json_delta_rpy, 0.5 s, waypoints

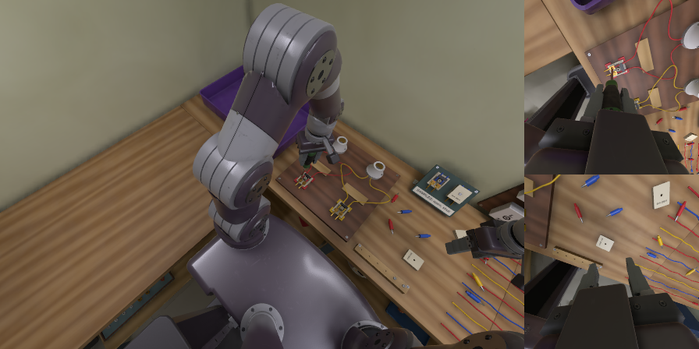R 422 -250 172, 1 -1 -100, 59 -81 1, 52. L 357 212 161, 0 0 -100, 82 -57 -1, 31. Base. Camera -13 46 749, 34 34 -88, 71 -70 0

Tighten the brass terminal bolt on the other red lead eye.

{"right": {"position": {"x": 0.0, "y": 0.0, "z": 0.1}}, "left": {"position": {"x": -0.6, "y": 1.7, "z": -1.8}, "rotation": {"roll": -0.5, "pitch": -0.1, "yaw": -64.7}, "grip": 0.22}, "base": {"forward": 0.0, "left": 0.1, "turn_left": 0.0}}
